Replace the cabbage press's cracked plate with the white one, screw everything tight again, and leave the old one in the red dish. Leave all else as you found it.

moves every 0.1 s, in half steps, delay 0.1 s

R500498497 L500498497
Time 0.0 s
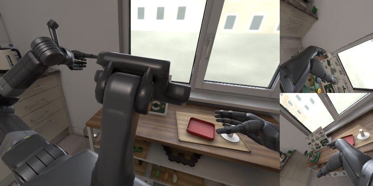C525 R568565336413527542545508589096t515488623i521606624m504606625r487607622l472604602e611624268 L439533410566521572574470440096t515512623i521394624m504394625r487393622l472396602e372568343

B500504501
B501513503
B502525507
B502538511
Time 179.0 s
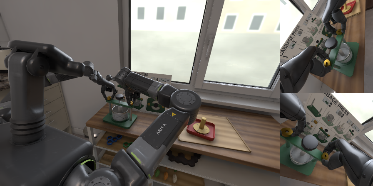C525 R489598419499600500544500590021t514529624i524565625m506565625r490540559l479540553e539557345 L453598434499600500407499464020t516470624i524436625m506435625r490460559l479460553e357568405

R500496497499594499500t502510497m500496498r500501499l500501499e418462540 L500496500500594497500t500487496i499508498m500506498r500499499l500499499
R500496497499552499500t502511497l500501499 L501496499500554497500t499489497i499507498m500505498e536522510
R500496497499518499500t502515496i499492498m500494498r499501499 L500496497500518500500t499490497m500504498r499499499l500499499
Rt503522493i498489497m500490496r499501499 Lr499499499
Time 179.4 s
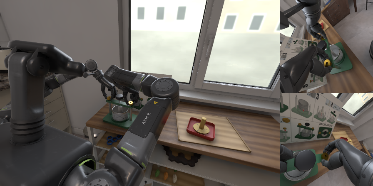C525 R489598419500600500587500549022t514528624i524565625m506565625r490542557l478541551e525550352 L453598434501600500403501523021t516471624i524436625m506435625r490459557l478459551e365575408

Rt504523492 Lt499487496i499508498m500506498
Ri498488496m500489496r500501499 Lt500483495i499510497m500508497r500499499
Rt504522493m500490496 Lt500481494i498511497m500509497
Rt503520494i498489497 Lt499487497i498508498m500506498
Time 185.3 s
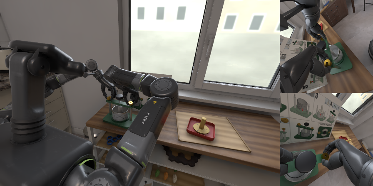C525 R489598420500600500588500548020t515529624i524564625m505565625r490543556l478542551e525550352 L453598434501600500403501524021t514471624i524435625m506435625r490457556l478458551e365575408

Rt502518495i498491498m500490497
Rt501516495i498492498m500491497 Lt503482495m499508497
R502494496t501513496i499493498m500493497 Lt503483495i499512497
Rt501510497i499495498m500494497 Lm500508497
R502494496500496500500t500506499i499497499m500496499 L500496497501496501500t502490497i499507498m500505498
R502494496500486500500t500502500i499500500m500499500 L500496497501484501500t500498500i499501500m500501500
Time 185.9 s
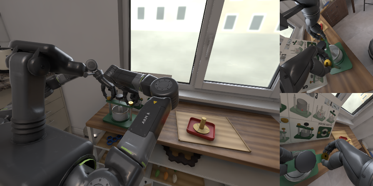C525 R489598420500600500588500548022t515529624i524565625m506566625r490543556l478542551e525550352 L453598434501600500403501524021t514471624i524435626m506435625r490457556l478458551e365575408

R502494496500466500500t499500500i500501500m500501500 L499496496501464501500t500501500i499499500m500499500
R502496496500432500500t500499500i500501500m500502500e552506465 L499498496500430500500t500501500i500498500m500499500
R500498497500406500500i500501500m500502500 L500498497500404500500t501502500i500498500m500498500
R502498496500394500500t500498499i500502500m500503500 L501498499500396500500t501502500i500498500
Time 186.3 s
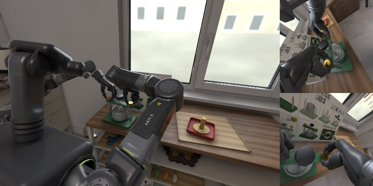C525 R489597419500600500573500568025t515527625i524567625m506567626r490543556l478542551e530550349 L453598434500600500400500498025t514473624i524433626m506433625r490457556l478458551e361573407

R501502499500392500500t500495500i500505500m500505500r500498502l500499502 L501498499500394500500t501505500i500496499m500496499r500502502l500501502
R501502499501392501500i500505500m500503500r500497504l501498503e561548460 L501498499501394499500m500496499r500502504l501502503e516458496
R500500497501392501500i500503500r500498506l501498506 L503496497501392499500i500498500m500497500r500503504l501502505
R500498497501392501500 L503496497500392500500r500501506l500500504
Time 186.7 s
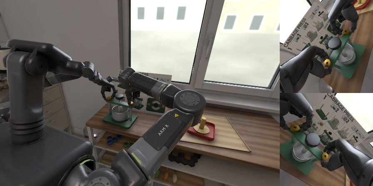C525 R489598419500600499508501600034t515523624i524572626m506572626r490541558l478541553e544558340 L453598434500600500427499431033t515477624i524429625m506429625r490459558l478460553e358566405

R501498499501398501500i500499500l500500503 L503496497501398501500l500500502e573456503
R500498500500400503500r500500502l500500502 L500498497501400501500r500499503l500500502
R499498499500396503500r500500502l500500502e481562539 L499496499501396501500r500500502
R497498497501414501500r500500502 L499498499500414500500r500500502l500500502e578474496
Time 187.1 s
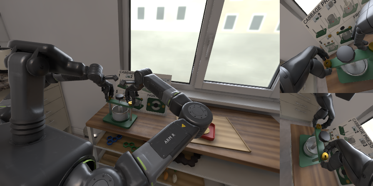C525 R490597419500600500439500580035t515522625i524572626m506572626r490540563l478540558e548568339 L453598434500600500492500400035t515478624i524428626m506428625r490460564l478460557e371558406

R499500499501452501500r500500502 L500498497500452503500
hold
L497496494500498500500
Ll501501501
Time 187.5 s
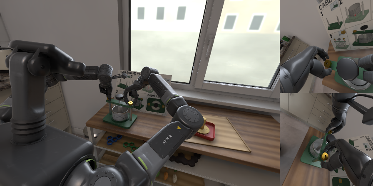C525 R489598419499600500413499550035t515522625i524572626m506572626r490540565l478539559e545574344 L453598434500600500531500405035t515478624i524428626m506428625r490460566l478460559e382554405

L499498499
hold
hold
R499498499
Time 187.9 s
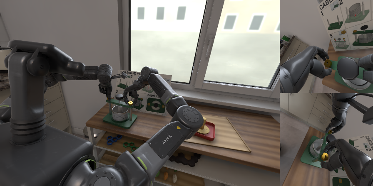C525 R489598419499600500414499550035t515522625i524572626m506572626r490540566l478540559e545574344 L453598434500600500531500405035t515478624i524428626m506428625r490460566l479461560e381554405

R497500500
hold
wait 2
Rt500503500i500497500m501497500 L499498499500502500500t500498500i500503500m500502500
R500498497501504499500t500506500i500494500m501494500 L499498499500504500500t500496500i500506500m500504500
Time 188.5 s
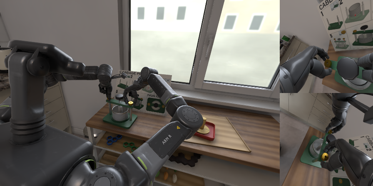C525 R489598420499600500414499550035t515522625i524572626m506572626r490540566l478540559e545574344 L453598434500600500531500405035t515478624i524428626m506428625r490460566l479461560e381554405

R500498497501506499500i500494500m500494500 L499498499500506500500t500496500i500506500m500504500
R499496499500512500500t500505500i500495500m500495500 L499498499500512500500t500496500i500505500m500504500
R499496499500544500500t501511497i499494498m500494497r500500499 L499498499500544500500t500497500i500501499m500504500
R499498499499578499500t502522492i498489496m500490495r500500497l501500498 L499498499500578500500t500499500i499503499m500501500e432512500
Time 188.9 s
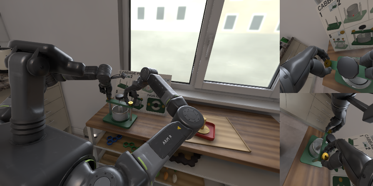C525 R489598420500600500416500554025t515526625i524566626m506566626r490540566l478540559e545574344 L453598434500600500526500404026t515474624i524434626m506432625r490460566l479461560e380554405

R497496497500598500500t503524491i498489496m499490495 L497496497500598500500t501484495i498509497m500506497r500500498l500499498
R497496497500602500500i498488496r500500497l501500497 L497496497500602500500t502471489i498515495m500512494r500500497l501500497
R497496497501604501500t504525491i498487496m499489496r500500497 L497498497500604500500t504462482i497521492m500517492r500500497l501500497
R496496498500606500500t504524492l500500498 L497498500499606499500t504462482i497522492r500500497l501500497
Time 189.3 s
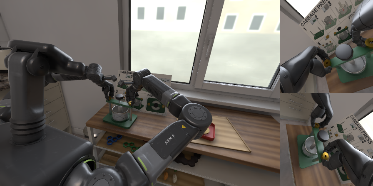C525 R489598419500600500463500593020t514529623i524565625m506564625r490540563l479540557e548567339 L453598434499600500466499406021t516471624i524435625m506435624r490460564l479461558e366559405

R497496500500606500500t504522492i498488496m500490496r500500497l500500498e453450532 L499496499500606497500t503465483i497521492r500500497e459544500
R497496500500604500500t505519494i498489497m500492497l500500498 L499496499500604497500t503467485i497520493m499514494r500500497l500500498
R499494499500604500500t505516495i499492498m500494498r500501497l500501498 L500496497501604499500t502473489i498516495m499511496r500500497l500500498
R499496499499608499500t504514496i499493498m500495498l500501498e420468555 L501496499500606500500t502478492i498514496m499509497l500500498e536552519
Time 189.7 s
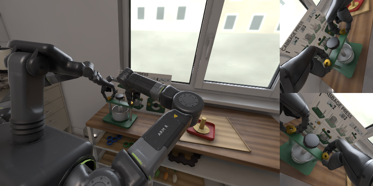C525 R489598419499600500535500594020t513529624i524565625m506564625r490540559l479540554e541558343 L453598434499600500411499454020t515470623i524435625m507435624r490460561l479461555e357568405

R499496499499608499500t504512497i499493498m500496498r500501498l500501498e404458550 L501496499500608500500t502482494i498512496m500507497r500499497l500499498
R499494499499578499500t503512497i499494498l500501498 L500498497500578500500t501486496i498510497m500506498l500499498
Rt504514496i499493498r500501499e463482515 L502496496501538499500t501487496i499509497m500504498
Rt505517495i499492498m500494498 Lt500489497i499509498m500503499r499499499l500499499
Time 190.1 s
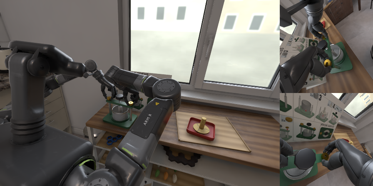C525 R489598420500600500586500551022t514528624i524565625m506565625r490541557l478541552e526551352 L453598434500600500402500519021t515471624i524435625m506435624r490459557l479460552e365575408

Rt505520493i498491497m500493497r499502499 Lt500490497i499507498m500502499
Ri498490497 Lt501485496i499509498m500504499r500499499l500499499
R499496499500496500500t503512497i499494498m500495498 L500498497499496501500t501491498i499506499m500503499
R499496499500486500500t500502500i500499500m500499500r501499500 L500498497500484500500t500498500i500501500m500501500r500501500l500501500
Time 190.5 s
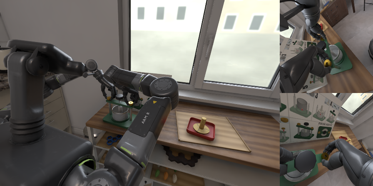C525 R489598419500600500588500548021t514529624i523565625m506564624r490543556l478542551e525550352 L453598434501600500403500524022t515472624i524435625m506435624r490458556l478459551e366575408

R499496499500466500500t500499500i501501500m500501500 L500498497501464501500t500501500i500499500m500499500r500501501l500501501
R499496499499432501500t500498500i500501500m500502500 L500498497501432501500t501501500i500498500m500498500
R500496497499404501500t500498500i500502500m500502500e573520455 L499498499500406500500t501502500i500497500m500498500e476490495
R502498496500392500500t500498500i500502500m500502500 L500496497500394500500t501502500i500497500m500498500e469468487
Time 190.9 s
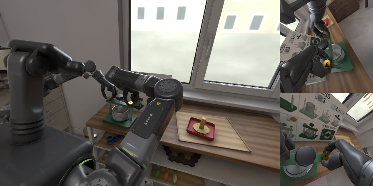C525 R489598420500600500574500568025t514527624i524567625m506566625r491542556l478542551e530551349 L453598434499600500400499499025t514474624i524434626m506433625r490459557l478459552e361574407

R502498496500394500500t500496500i500504500m500504500r500499502l500499502 L500498497501392499500t500503500i500496500m500497500
R500498497501394501500r499499506l500499503 L500496497501392499500t500503500
R501498499500392503500t501497500i500503500r499499505l501497504 L503498497499392499500r500500503l501500502e540458502
R501500499500394503500m501501500l501499505 L503498497500394500500r500501504l501501505
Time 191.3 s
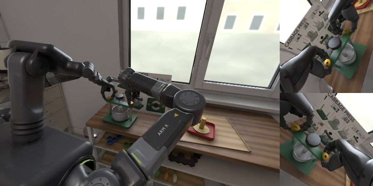C525 R489598419501600500507500600032t514523624i524570625m506570625r491541559l478541553e544558340 L453598434500600500428500431032t515477624i524429626m506429625r490459557l478459552e358567405

R501498499501398501500r500500502 L501498499500396500500r500499505
R500498497501400501500r500500502l500500503 L500498497500400500500m500499500r500500505e585466504
R500498497500396500500r500500502e481558536 L500498497499396501500r500500504l500500502e592460500
R499500499500412500500r500500502l500500502 L500498497500412503500r500501503l500500502e581456491
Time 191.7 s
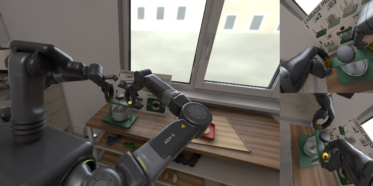C525 R489598419500600500440500580035t515522624i524572625m507571625r490541563l479539558e548568339 L453598434501600500492500400034t515478624i524429626m506429625r490459563l479460556e371559406

R499498499501452501500r500500502 L499496496500452503500
Rr500500502 Ll500500502
R497496497500498500500 L497496497500498500500
hold
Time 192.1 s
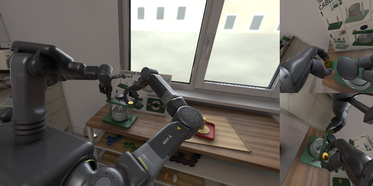C525 R489598419499600500414499550035t515522624i524572625m507571625r490541565l478539559e545574344 L453598434500600500531500405034t515478624i524429626m506428625r490460566l478460559e381554405

hold
hold
hold
R499496499500502500500t500504500i500495500m500496500 L497498497500502500500t500496500i499507499m500504500
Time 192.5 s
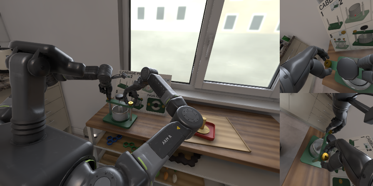C525 R489598419499600500413499550035t515522624i524572625m507571625r490541566l478539560e545574345 L453598434500600501531501405034t515478624i524429626m506428625r490460566l478460560e382554405

R499496499500504500500 L499498499500504500500
R499498499500506500500t500504500i500495500m500496500 L499498499500506500500i500506500m500504501
R500498497501512499500t500503500i500495500m500495500 L500498497500512500500t500497500i500499500m500504500
R500498497501544499500t500503500 L500498497500544500500t500497500m500505500
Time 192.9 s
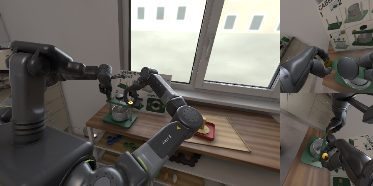C525 R489598420499600500415499552027t515525624i524567625m507568625r490541566l478539560e545574344 L453598434500600500529501404026t515474624i524434625m506432625r490460566l478460560e381554405

R499496499500578500500t501509498i499495499m499496499 L499498499500578500500t500496501e431516501
R499496499500600500500t503531488i497485494m499485493r500500498l501500498 L497496497500598500500t500498499i500502499m500502499
R499496499500602500500t507546474i496476489m499476487r500500497 L497496497500602500500t502474491i498514497m500512495r500499498l501500498
R499498499500604500500t506543477i497478490m499478488r500500497l501500497 L499500499499604499500t504457478i497523492m499521489r500500497
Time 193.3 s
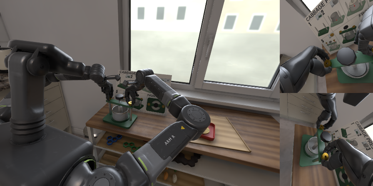C525 R489598419500600500447500585021t515529624i524564625m506566625r490541565l479539559e548569339 L453598434499600500484500401024t516473625i524433625m506434626r490460566l478460560e370556405

R499496499500606500500t506542479i497478491m497477489r500500497e470448517 L500498500499606499500t505457477i497524491m499522489l501500497e441544497
R499496499500608500500t505537482i496481493m496480491r500500497l501500498 L500498497500608500500t505459479m499520490r500500497
R501496499500604500500t504532487i496485495m499483493r500500497l500500498 L500498497501604499500t504463482i497521492m500518491r500500497l500500498
R503496497500604500500t503525491i497489497m501487495r500500497l500500498e430460548 L501498499500604500500t503469487i497518494m500515494r500500497l500500498
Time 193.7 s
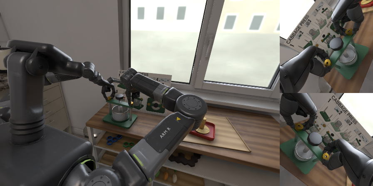C525 R489598419500600500518500598018t515530623i525562624m504565625r490540561l479539556e543560342 L453598434499600500421499439019t515469624i524435625m506436625r491460562l479460557e358565405

R503496497500608500500t501518494i498492497m500490496l500500498 L502498496500608500500t503475490i497515495m500513495r500500497l500500498e536552519
R502498496500608500500t500513496i498494498m501492497r500501497l500501498e413464550 L502498496500608500500t502480494i498512497m499510497l500499498
R502498496500578500500t500509498i498495499m501494498l500501498e431472534 L502498496499578499500t501487496i498509498m500507497r500499497l500499498
R500496494t500511497m500493497 L500498494500536500500t501489497i499508498m500506498l500499498
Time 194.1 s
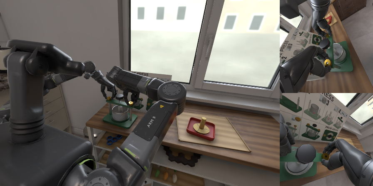C525 R489598420499600500580501561020t516529624i524563625m506565625r490540558l479540553e529552351 L453598434500600500400500508020t515470624i524434625m506436625r491460559l479460554e363574408

R500496494499506499500t501516495i499492498m500490496r500501499l500501499 L500498494t501490497i499506498m500504498r499499498l500499498
R500496494t501519494i499491497m500489496l500501499 Lt501487497i499508498m500506498r499499499
R500496494500500500500t501521493i498490496m500488495r499501499 Lt502481494i498510497m500508497r499498499
Rt501522493i498490496r499501499l500501499 Lt503475491i498513496m500511495
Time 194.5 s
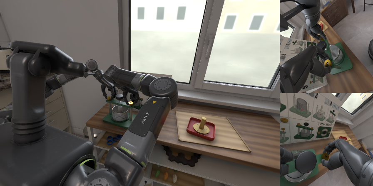C525 R489598420500600500588500547020t515529624i524563625m506565625r490542557l478541552e524550352 L453598434500600499403501523021t515472624i524435625m506436625r490459556l478459552e366575409

Lm500510496
R502496496500500500500t501523492i498489496m499487494 Lt503476492
hold
hold
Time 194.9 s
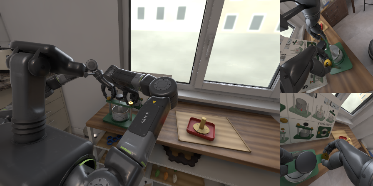C525 R489598420500600500589500546020t515529624i525563625m506565625r490542556l478542551e524550352 L453598434500600499403501523020t515471624i524435625m506436625r490457556l478458551e366575409

hold
R500496494500486500500t501516495i498493498m500491497 L500498494501488501500t502483495i499509497m500508497
R500496494500470500500t500505499i499498499m500497499 L500498494501472501500t501495499i500503499m500502499
R500496494499438501500t500499500i500501500m500501500 L499498496501440501500t500501500i500499500m500499500
R502498496499408501500t499498500m500501500e571520459 L499498496501410501500t501501500i500498500m500499500
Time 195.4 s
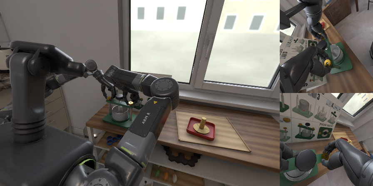C525 R489598420501600500584499554021t517529624i524564625m506565625r490542556l478542551e526550351 L453598434500600500401500515021t513472624i524435625m507436625r490457556l478458551e364575408

R500498497501392501500t498498500i500501500m500502500 L499498496501394501500t501501500i499498500m500499500
R500498497501392501500t499498500i500501500m500503500 L500498497501394499500t501502500i499498500m500499500
R499500499501392501500t499496500i500504500m500505500r500499502l500499501e564544457 L500500500501392499500t501505500i500495500m500496499r500501502l500501501
R499498499501390501500i499505500m500504500r500499504l500499503 L500498500500392500500i500495500m500496499r500501504e533454500
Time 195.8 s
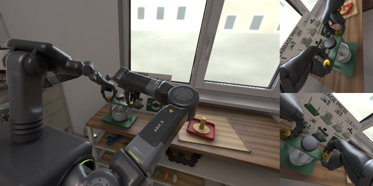C525 R489598419500600499533501595027t516526624i525567625m506568625r490542556l478542551e540555343 L453598433500600500413499451027t514473624i524432625m507431626r490457556l478458551e357569405

R500496497501390501500l500499504 L501496499501394501500i500497500l501502505
R501494499503394503500i499502500r500499506l501498506 L501494499503398500500m500499500r500501506l500500504
R500498500503396503500t500499500 L500496497501398501500l500501503e582462503
R500498500503398503500r500500503l501500502e489566535 L500496497501398501500r500501505l500500502
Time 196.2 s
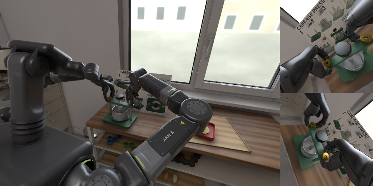C525 R489598419501600499459502591034t515523624i524572625m506572625r490541561l478540555e548564338 L453598434501600499470500405035t515478624i524428625m507428625r490459561l478460555e366561406

R499496499501406501500r500500502l500500502 L500496497501406501500r500500502e588456492
R499496499501438501500r500500502 L500494497501440501500r500500502l501500502
L497494497501476501500
Rr500500501l501500501
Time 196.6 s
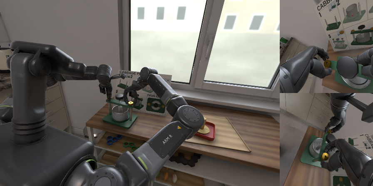C525 R489598420500600500414500551035t515522624i524572625m506572625r490541565l478539559e545574344 L453598434501600500529500404035t515478624i524428625m507428625r490460565l478460558e381553405

Ll500500501
Rm501499500
Rt500504500i500495500m501495500 L499498499500502500500t500496500i500505500m500504500
R500498497500504500500 L499498499500504500500
R500498497500506500500t500504500i500495500m500495500 L499498499500506500500t500496500i500505500m500504500
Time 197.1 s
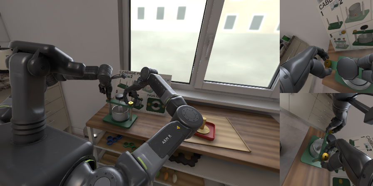C525 R489598419500600500413500550033t515523624i524571625m507570625r490541566l479539560e545574345 L453598434500600500531500405033t515477624i524429625m507429625r490460566l478461559e381553405

R499498499500506500500t500504500i500495500m500495500 L499498499500506500500t500496500i500505500m500504500
R499496499500530500500m500499500 L499498499500530500500m500504500e477502502
R499498499501566499500t500501500i500499500m500499499 L499498499500566500500t500500499i500501500m499500500
R499496496501592499500t502523492i498490496m499489495r500500499l500500498 L497496497500592500500t502480494i499509497m499508497r500500498l501500499e419522501
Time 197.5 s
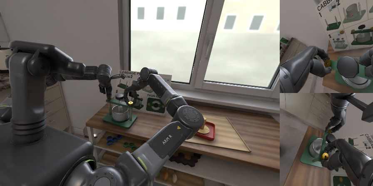C525 R489598420500600499419500558024t515526624i524565626m507566626r490541566l479539560e546573343 L453598434500600500522500402024t515473624i524434626m507434625r490460566l478461559e379554405

R497498497500602500500t505539483i497481493m499480491r500500497 L497498497500602500500t504462483i497518493m499517492r500500497l501500497
R499496499500604500500t506541479i497478491m499477489l501500497 L499496499500606500500t506453474i496526489m499523488r500500497
R500496500500606500500t506540480r500500497 L499496499499606499500t505456475m499521489r500500497l501500498e435542497
R499496499500606500500t505536483i497482493m496479490r500500497l501501498 L499496499500606497500t504458478m501519490r500500497l501500498
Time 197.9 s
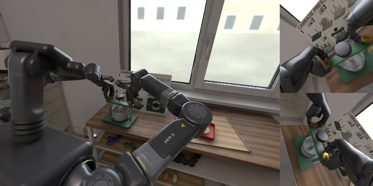C525 R489598419500600500473501596020t515530623i524563625m509565625r490541563l479539557e548565339 L453599434499600500456499410019t516470623i522434625m504437624r490460564l479461557e363560405

R499496499500606500500t506531487i496486495m494482493l500500498 L499496499500606497500t501462481i500524491m504514494r500500497l500500498
R501496499500606500500t507524492i497491497m495485495r500500497l500500498 L501496499501606499500t499466484i501522492m504512495r500500497l500500498
R503496497500608500500t508515496i498494499m499489497l500500498e427468551 L501496499500606500500t497471488i501520494m504510496r500499497l500500498e528554518
R504496496500612500500t508510498i499497499m499491497r500501497l500501498e416464550 L502496496500610500500t496477491i500516495m502508496l500499498
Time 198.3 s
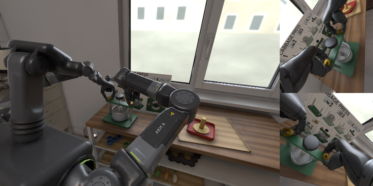C525 R489598420500600499544501590020t511530623i524562625m507566626r490540560l479540555e538557345 L453598434499600500407500463018t518469623i522433625m503438624r490460560l479460554e357568405

R502498496500486500500t509509498i499498499m499492497l500501498e509506495 L502498496500488500500t495482494i499513496m501507497r500499498l500499498e499492499
Ri498496499r500501498l500501498 Lt498482494r500499498
Rr500501498l500501498 Ll500499499
R494498500500498500500t500510498m500497499 Lt506480494r500499499l500499499
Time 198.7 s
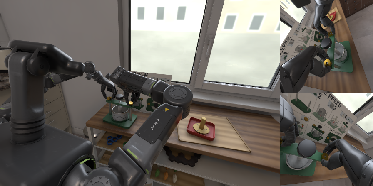C525 R490598419499600500556500583022t518528624i524566626m506563625r490541557l478541552e536555347 L453598434498600500402498481020t510471623i524436625m505436625r490459557l478459552e359570406

hold
Rt500513496i499491497m500495498r500501500
Rt501520494i498487496m500492497 L500496500501508501500t508480494m500509497r499499499
L500496500500524500500
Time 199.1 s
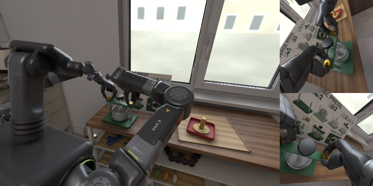C525 R489598419500600500556500583021t517528624i524566626m506563625r490542556l478542551e536555347 L453598434499600500403499476020t509471623i524436625m506435625r490458556l478458551e358570406

Rt501521493i498487496m500491497 L499494499500554500500
Rm500492497 L499494499500580500500
Rt501520493 L500494497500566500500t505483495m500507498
R496498498 L500494494500532500500t502482494i498513496m500506497
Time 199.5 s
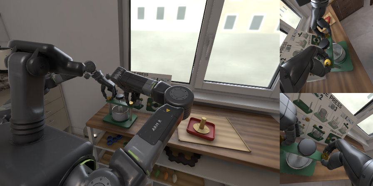C525 R489598419500600500556500583021t517528624i523565626m505563625r490543556l478542551e536555347 L453598434499600501400499509020t515470624i524434625m506437625r490457556l478458551e363573408

Lt500481494i498514496
Lt499481494m501505498
Rt500521493 Lt499479493m501506498
L500498497i498515495
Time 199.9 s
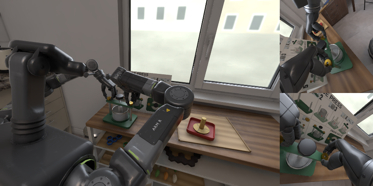C525 R489598420500600500556500583021t517528624i523565625m505563625r490543556l478542551e536555347 L453598434499600501403499523020t517471624i524434626m505437624r490457556l478458551e366574408

hold
L499496496t498479492
hold
L500498497
hold
Rt499521493
hold
Rt499516495i499490497m501495498 L500496497500498500500t498484495i499511497m500504498
R496496498t500505499i500497499m500498499 L499496496500490500500t499495498i500504499m500502499
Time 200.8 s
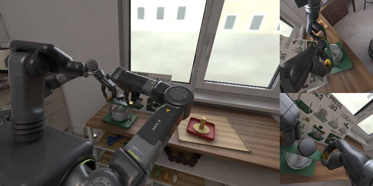C525 R489598419500600500556500583020t516528624i523565625m505563625r490543556l478542551e536555347 L453598435499600501403499523020t517471624i524434625m506438624r490457556l478458551e366574408

Rt500499500i500501500m500501500 L497494494500476500500t500501500i500499500m500499500
R494494500t500499500i500501500 L497494494500444500500t500501500i500498500m500499500
Rt500499500i500502500m500502500 L497494494501414499500t501501500i499498500m500498500
R496494498t500498500i500502500m500502500 L499496496501398499500t501501500i500497500m500498500e464464484
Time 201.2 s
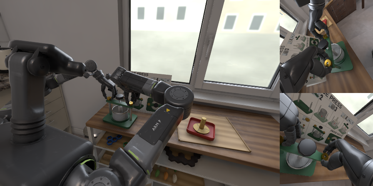C525 R489598420500600500556500583024t516526624i524567626m505564625r490543556l478542551e536555347 L453598434499600500400499503024t516473624i524433625m506435625r490457556l478458551e362573407

Rt500495500i500505500m500506500r500499501l500499501 L500498497501396499500t500504500i500495500m500495500r500501501l500501501
R502484496t500490500i500510500m501512499r500498504 L500498497501396499500i500497500m500495500r501503503
R506464495t499490500i500510500m501515499l501498505 L501498499501394499500t499503500m500495500r500502506l501502505
R515444486501498499500m501508500r500499507l501499504 L503496497503390500500t499502500m500498500r500501504l501501504e554454502
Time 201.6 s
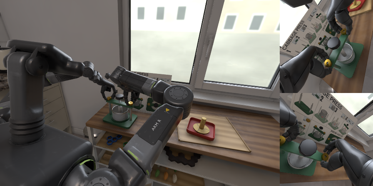C525 R489597420500600500555501583036t516521624i524572626m505572625r490541558l478541552e535555347 L453598434499600500423499436032t517477624i524428625m506430625r490459557l478459552e358566405

R524440476506494495500l501498504 L503496497501386501500r500500503l501502504
R530446464510490491500m500498501r500500504l500500504 L502496496501384501500r500500502l500500504e592458502
R530460456515484484500m500499500 L501498499500384500500r500500502e602462499
R532470449518480478500r500500502l500500502 L500498497503410500500r500500502l500500502e585468495
